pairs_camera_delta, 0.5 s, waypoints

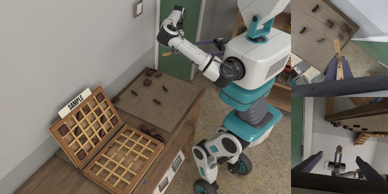R 359 -304 1609, -97 17 -17, 24 66 -71, 128. L 179 -280 1570, 0 73 68, -24 -66 71, 17. Base. Camera 1070, 0 -73 -68

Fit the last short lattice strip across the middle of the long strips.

R: position x=-60 y=+11 z=-11 rotation rx=+0.3 ry=-0.2 rz=+0.1 grip=-66 | L: position x=+0 y=+0 z=+0 rotation rx=+0.0 ry=+0.1 rz=+0.0 grip=-17 | base forward=+0 left=+0 turn_left=+0.0
